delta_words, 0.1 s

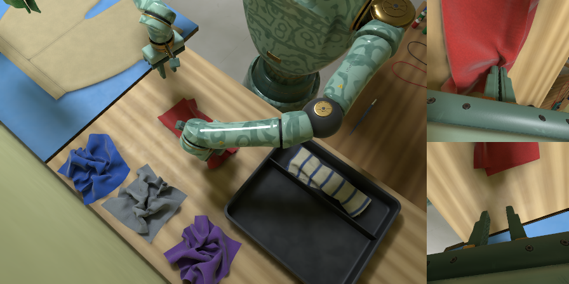R -127 831 609, 1 100 -1, -77 0 -64, 29. L 31 912 405, 28 90 32, 62 -43 65, 2. Base. Camera 933, 1 91 41, 100 -1 0

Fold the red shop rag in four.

R right 0 L right 2 away 2 tipnear 2 tipleft 1 open 10 B500500500
